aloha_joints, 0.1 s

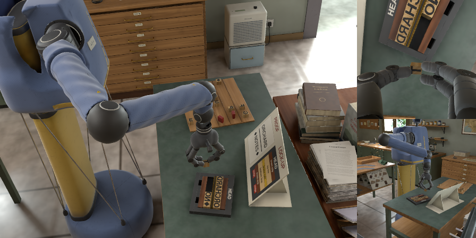R joints 103 65 -119 117 -72 -3 -50, 618 -440 76, 0 0 -100, -98 -18 0, 18, tips 0 -22 159, 15 19 160, -15 19 160. Torso joints 785. Camera 592 -1601 1289, -5 77 -64, 100 0 -7
[1.792, 1.134, -2.079, 2.041, -1.252, -0.059, -0.876, 0.12, 0.000, -0.022, 0.159, 0.015, 0.019, 0.160, -0.015, 0.019, 0.160, 0.785]

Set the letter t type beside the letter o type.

[1.792, 1.206, -2.076, 1.985, -1.269, -0.057, -0.798, 0.02, 0.000, -0.019, 0.157, 0.015, 0.016, 0.159, -0.015, 0.017, 0.159, 0.788]
